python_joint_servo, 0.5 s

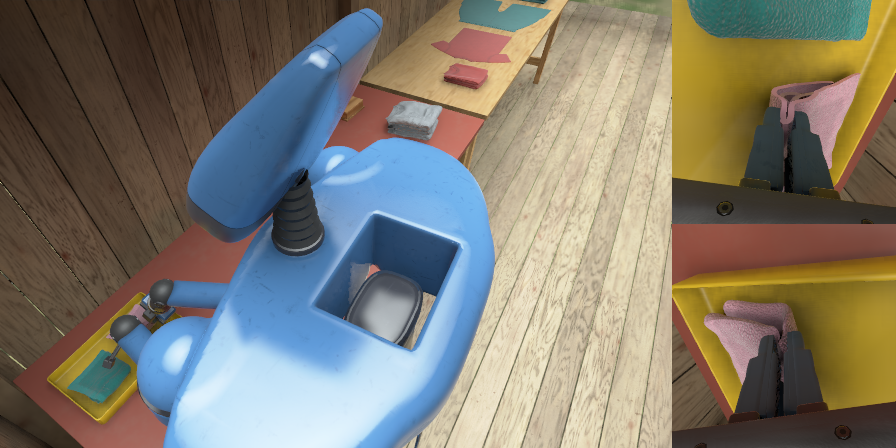R joints -23 26 63 -9 -61 -62, 662 -4 858, 50 6 -86, -87 6 -50, 8. L joints -12 22 70 0 -62 -81, 666 90 858, 49 -11 -86, 87 -2 50, 9. Torso joints 736. Base. Camera -239 344 2055, 35 -59 -73, -88 -48 -3
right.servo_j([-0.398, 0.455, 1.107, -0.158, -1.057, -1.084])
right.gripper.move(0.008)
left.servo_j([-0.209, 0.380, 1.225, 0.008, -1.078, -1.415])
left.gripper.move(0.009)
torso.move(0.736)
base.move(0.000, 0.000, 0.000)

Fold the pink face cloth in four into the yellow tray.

right.servo_j([-0.417, 0.405, 1.148, -0.130, -1.120, -1.074])
right.gripper.move(0.005)
left.servo_j([-0.216, 0.324, 1.272, 0.014, -1.146, -1.407])
left.gripper.move(0.005)
